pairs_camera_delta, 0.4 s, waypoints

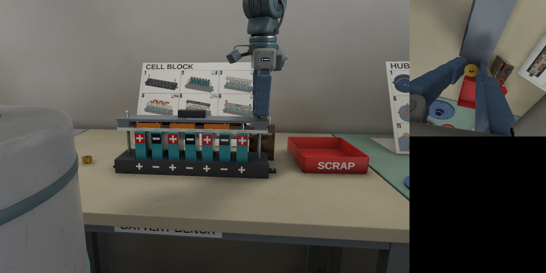R 135 -62 757, 0 97 25, 5 -25 97, 24. Base. Camera 1079, -1 -97 -25

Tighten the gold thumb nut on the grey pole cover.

position x=+11 y=+1 z=-5 rotation rx=-0.3 ry=+52.7 rz=+12.9 grip=-24 | base forward=+0 left=+0 turn_left=+0.0
